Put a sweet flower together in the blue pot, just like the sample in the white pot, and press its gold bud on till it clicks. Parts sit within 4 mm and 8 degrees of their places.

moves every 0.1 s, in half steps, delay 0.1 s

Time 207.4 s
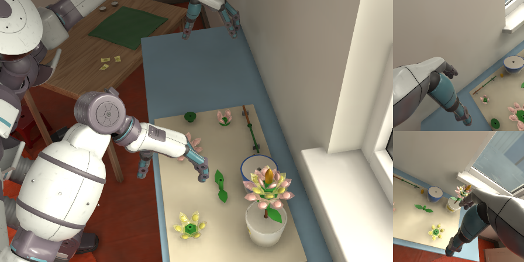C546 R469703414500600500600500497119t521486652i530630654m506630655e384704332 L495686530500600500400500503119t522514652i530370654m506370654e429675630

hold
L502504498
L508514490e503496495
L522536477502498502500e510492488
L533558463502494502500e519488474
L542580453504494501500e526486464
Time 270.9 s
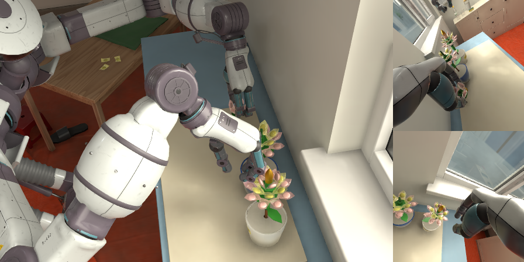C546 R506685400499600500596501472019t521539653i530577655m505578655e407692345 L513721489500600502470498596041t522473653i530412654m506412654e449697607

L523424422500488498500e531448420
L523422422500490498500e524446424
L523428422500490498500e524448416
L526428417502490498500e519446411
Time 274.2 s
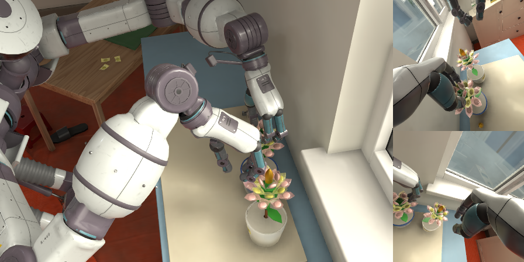C546 R506685400499600500596501472019t521539653i530577655m505578655e407691344 L525707450499600505453495588042t522474654i530412654m506411654e461681566

Lt500501500i500499500m500498500
Lt500503500i500497500m500497500
Lt500506500i500494500m500494500
Lt500504500
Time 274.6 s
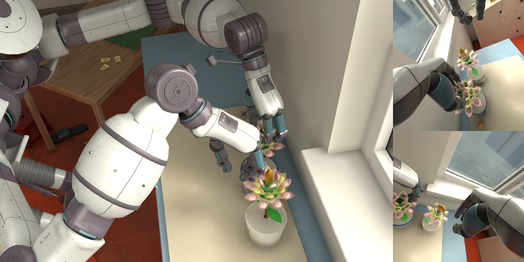C546 R506685400499600500596501472019t521539653i530577655m505578655e407691344 L525707450499600505453495588046t522476653i530410654m506409654e461681565

hold
hold
hold
hold
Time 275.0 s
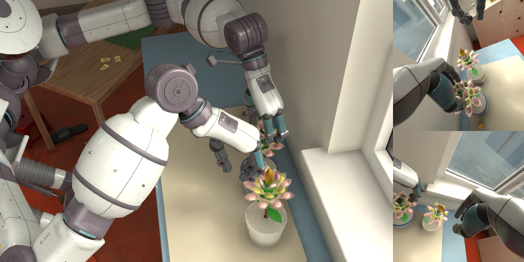C546 R506685400499600500596501472019t521539653i530577655m505578655e407691344 L525707450499600505453495588055t521480653i530405654m506404655e461681565

hold
L500456502e496472493
L501416504500498500500t500496500i500501500m500502500e493452487
L498414513498488500500t500493500i500505500m500505500e490448500
L496454523496478501500t500490500i500508500m500508500
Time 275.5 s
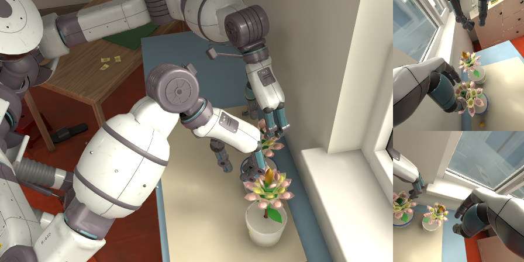C546 R507685400499600500596501472019t521539653i530577655m505578655e407691344 L526699450499600505452495588054t521479653i530405654m506405655e460676564

L498488533496468501500t500489500i500510500m500510500
L501504536496462501500t500496500i500510500m500506500
L499514537496460501500t500496500i500505500m500505500
L497516535494460501500t500500499i499500500m500501500
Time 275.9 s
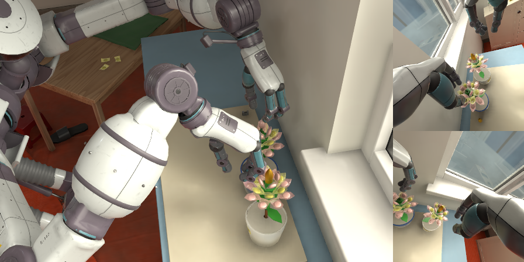C546 R506685400499600500596501472019t521539653i530577655m505578655e407691344 L525694456498600502436497577032t522468654i530416655m506415655e458672571

L497516535494462501500t500495499i500501500m500502500
L499516537496462501500t500499500e487488539
L499518537496462501500i500501500e487488537
L497518537496460501500t500496499i500504499m500503499e487488535
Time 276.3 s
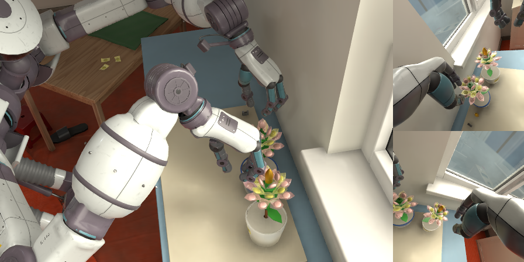C546 R506685400499600500596501472019t521539653i530577655m505578655e407691344 L524697463497600498417499556027t522465653i530418655m506417655e456671579

L497522535496460501500t500499500i500501500m500501500e489492529
L496520533496460501500t500496499i500503499m500501499
L498524529496462501500t500502501i500499501m500500501
L497526527496462501500
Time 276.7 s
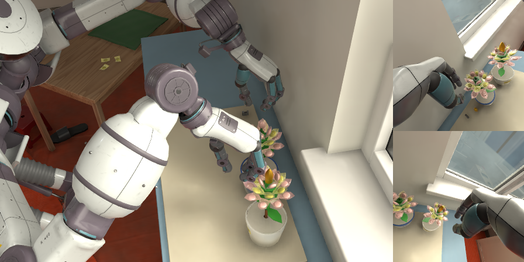C546 R506685400499600500596501472019t521539653i530577655m505578655e407691344 L524701470498600493405500531023t522463653i530420654m506419654e454669586

L497540527496468501500
L497556527498476500500e498516519
L498582523500486502500e500528520
L499600515e505542517
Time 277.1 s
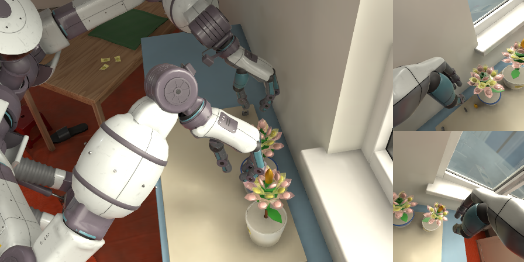C546 R506685400499600500596501472019t521539653i530577655m505578655e407691344 L523709475499599490400500509025t522465653i530419655m506419655e453671590

L501614504e507552513
L500618500500500500500e508556509
L500612492e510552498
L500606488e511552492
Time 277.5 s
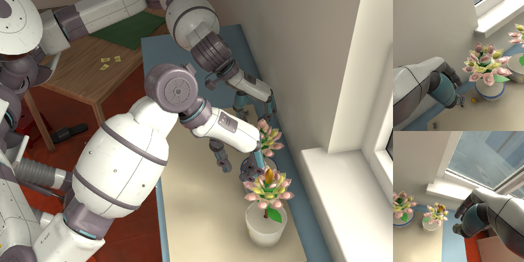C546 R506685400499600500596501472019t521539653i530577655m505578655e407691344 L523731477499599490400500507025t522465654i530419655m506419655e454681592

L500600480e511552485
L502588477e512546479
L500556482e509526482
L500522492e504512491
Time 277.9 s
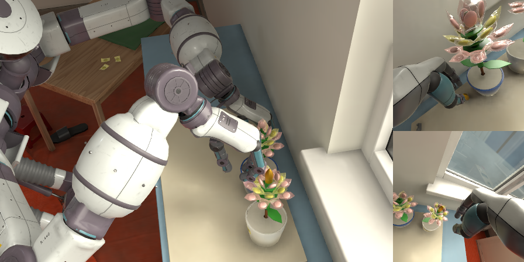C546 R506685400499600500596501472019t521539653i530577655m505578655e407691344 L524751473499599490400500507025t522465654i530419655m506419655e456691589

hold
hold
hold
L500518502
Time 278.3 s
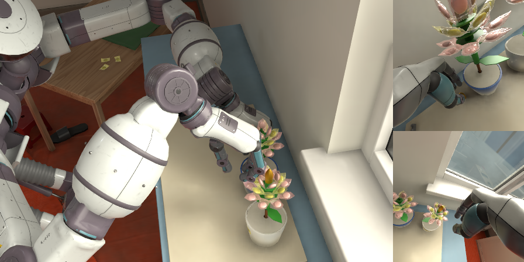C546 R506685400499600500596501472019t521539653i530577655m505578655e407691345 L524753472499599490400500506025t522465654i530419655m506419655e457692588

L500536502
L500548502
L500540500e502518498
L500528500
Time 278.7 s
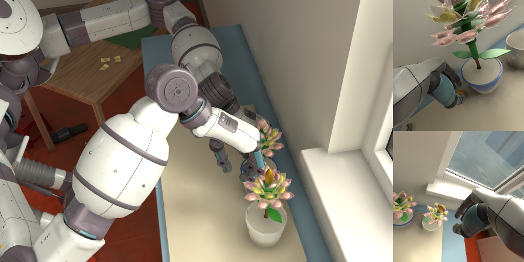C546 R506685400499600500596501472019t521539653i530577655m505578655e407691344 L524759473499599490400500507025t522465654i530419655m506419655e457696589

hold
L500500500
Lt500497500i500503500m500503500
Lt500494500i500507500m500506500
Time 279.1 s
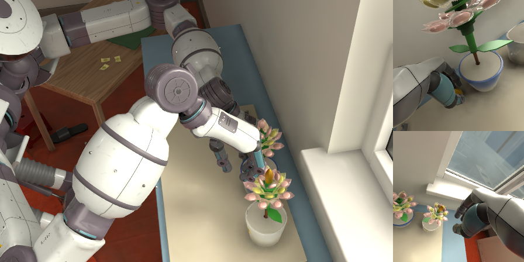C546 R506685400499600500596501472019t521539653i530577655m505578655e407691345 L524762473499599490400500506025t522465654i530419655m506419655e457697588

Lt500494500m500506500
Lt500494500i500507500m500506500
Lt500495500i500507500m500506500
Lt499500499i500507499m500501499
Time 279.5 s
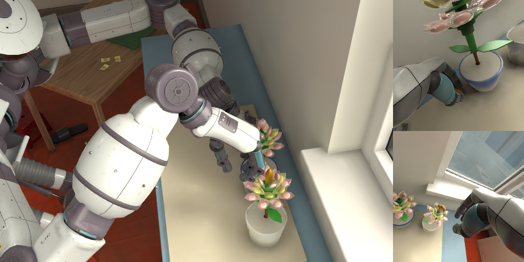C546 R506685400499600500596501472019t521539653i530577655m505578655e407691345 L524762473499599490400500506013t522459654i530427655m506425655e457697588

Lt500497499i500503499m500502499
Lt500492497i500503498m500503498
Lt501491498
hold
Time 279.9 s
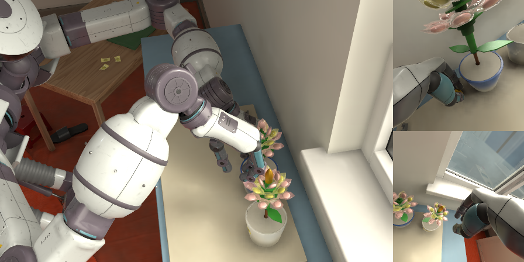C546 R506685400499600500596501472019t521539653i530577655m505578655e407691345 L524762473499599490400500506010t521459653i530430655m506427655e457697588

hold
L498460511t500494499
L498420521e489456525
L498392533e485442529
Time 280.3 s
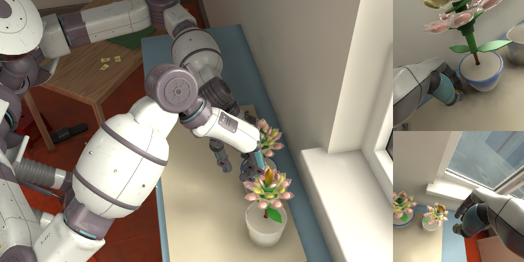C546 R506685400499600500596501472019t521539653i530577655m505578655e407691344 L523761473499599490400500507010t522458653i530430655m505427655e457696589

L495396536e484444530
L498398531e485452525
L500394520500498502500t501493498i499504499e487448515
L500394510t501492498m501504499e490446502
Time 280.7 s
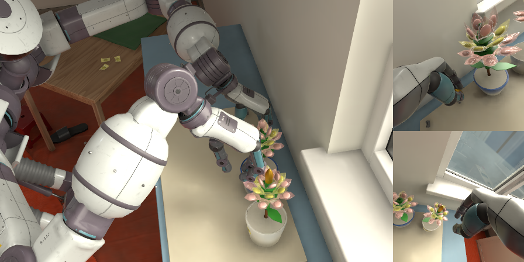C546 R506685400499600500596501472019t521539653i530577655m505578655e407691344 L523739480500599490400500506010t522458654i530430655m505427655e453685595

L501390504500496502500e492444491
L500388500t500494498i500503499m500503499e493446487
L499392496500496502500e493448485
L503398483e498450470
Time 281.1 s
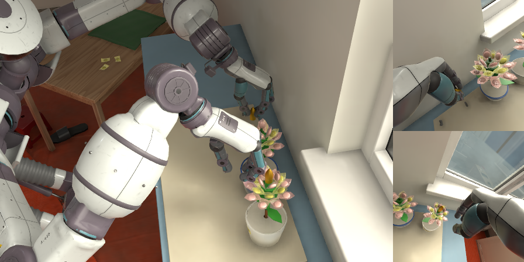C546 R506685400499600500596501472019t521539653i530577655m505578655e407691344 L523717481499599489400499504009t522458654i530430655m506426655e452675595

L505404462500496502500e502446451
L506424436
L505446413500496500500
L506468397500496500500
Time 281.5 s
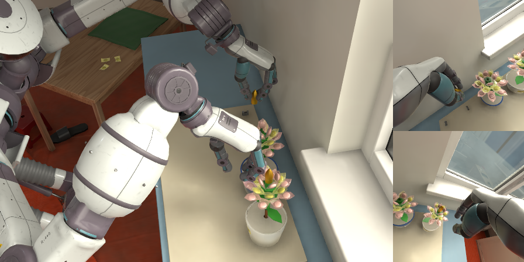C546 R506685400499600500596501472019t521539653i530577655m505578655e407691345 L523698475498599489400498502009t522458653i530430655m505427655e452664586

L508480396500496500500e514478397
L507502411t501493498i500504499m501504498e511486412
L505520432500498500500
L503522463t501492498i500505498
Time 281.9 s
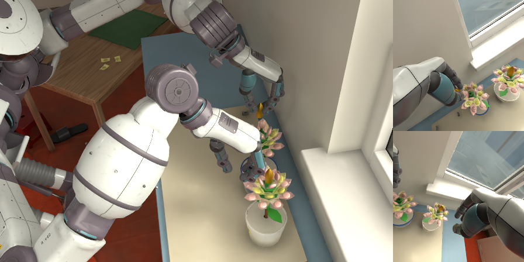C546 R506685400499600500596501472019t521539653i530577655m505578655e407691345 L525694455497599489400497500009t522458653i530430655m505427655e455661566

L502512487500498498500t500493499i500504499
Lt500494499i500503499
Lm500503499
L500498500
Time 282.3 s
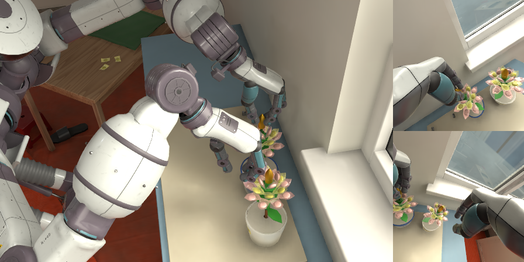C546 R507685400499600500596501472019t521539653i530577655m505578655e407691345 L525697450498599490400497499009t522458654i530430655m506427655e456662561

hold
hold
L502500500
hold
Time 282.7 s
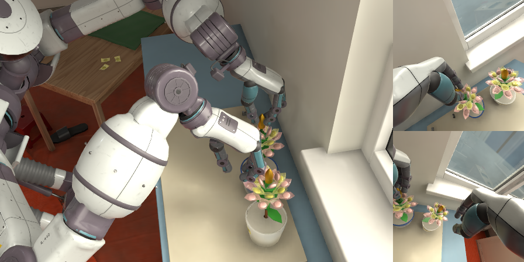C546 R506685400499600500596501472019t521539653i530577655m505578655e407691344 L525697450498599489400498499009t522458654i530430655m506427655e456662561

hold
hold
L500506498505500503500
L500512498507500505500
L499518496507500503500
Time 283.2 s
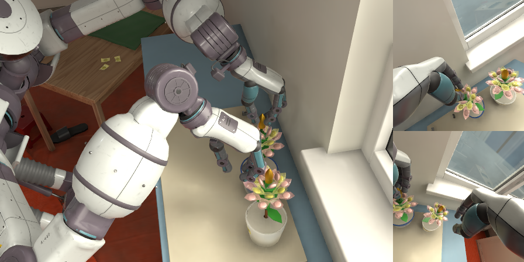C546 R506685400499600500596501472019t521539653i530577655m505578655e407691344 L526697450497599490400497498009t522458654i530430655m506427655e456662561

L500518500
hold
hold
hold
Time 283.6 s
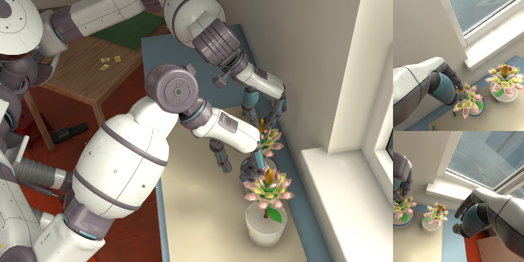C546 R506685400499600500596501472019t521539653i530577655m505578655e407691344 L525700450496600493400496498009t522458654i530430655m506427655e457663559

hold
hold
hold
L500508500
L500514500t501490497i499504498m500504498
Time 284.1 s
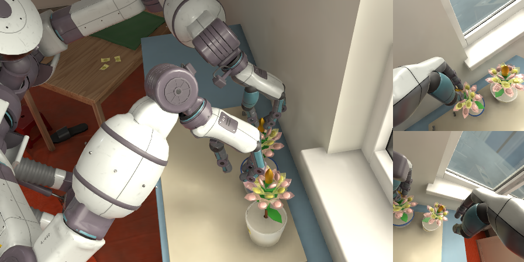C546 R506685400499600500596501472019t521539653i530577655m505578655e407691344 L525700450496600493400496498009t522458654i530430655m506427655e457663559

L500520502t501485495i499507497m500506497
L502518502
L500518500i500508498
L500522498t501484495i500509497m501506498
